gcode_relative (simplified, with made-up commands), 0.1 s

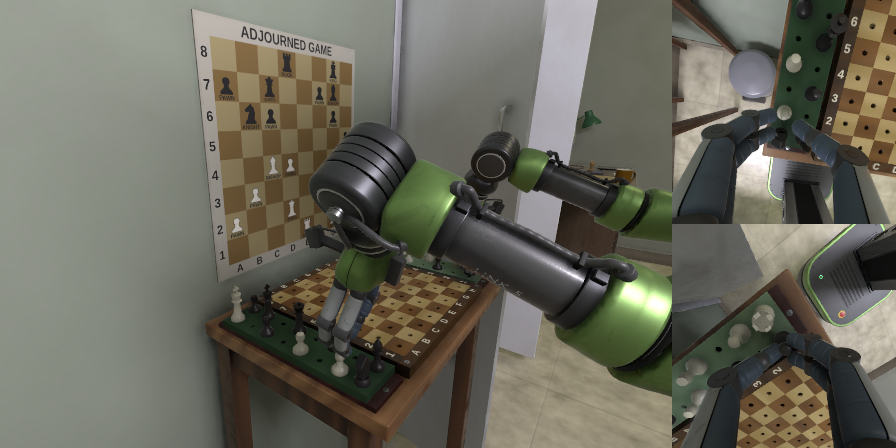R 449 -192 29, -11 4 -99, -84 54 11, 4, tips 0 -10 145, 12 11 146, -12 11 146. L 489 216 59, 25 2 -97, 5 -100 -1, 17, tips 0 18 146, 12 -16 147, -12 -16 147. Base. Camera 263 560 327, 55 -79 -28, -82 -57 0

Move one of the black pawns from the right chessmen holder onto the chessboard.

T1 G91 G1 X8.3 Y2.8 Z6.5 A0.0 B0.0 C0.0 S0.0
T1 M100 (thumb) 0.0 0.9 -0.3
T1 M100 (middle) 0.0 -1.3 -0.4
